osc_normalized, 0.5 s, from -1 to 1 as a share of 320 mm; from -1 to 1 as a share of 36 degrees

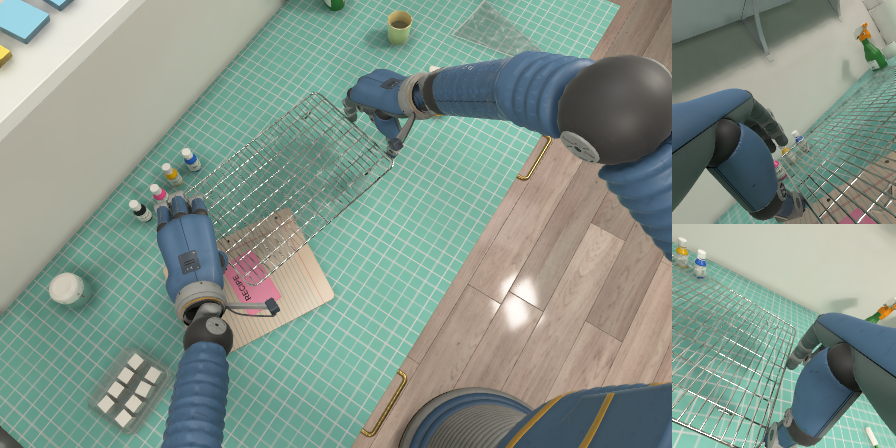R 793 -439 1042, 3 2 -100, 97 -23 2, 73, tips 20 7 198, 24 143 200, 10 70 117, -18 65 104. L 945 -17 1065, 45 -27 -85, -70 48 -53, 89, tips 28 -18 198, 37 -133 200, 7 -133 200, -22 -134 194. Camera 454 110 2073, 25 -28 -93, -81 -58 -4

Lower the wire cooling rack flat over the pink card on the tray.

[-0.148, 0.372, -0.004, -0.004, -0.004, -0.186, 0.04, 0.000, 0.000, 0.000, 0.000, 0.000, 0.000, 0.000, 0.000, 0.000, 0.000, 0.000, 0.000, -0.003, 0.304, -0.005, -0.006, 0.003, -0.192, 0.04, 0.000, 0.000, 0.000, 0.000, 0.000, 0.000, 0.000, 0.000, 0.000, 0.000, 0.000, 0.000]
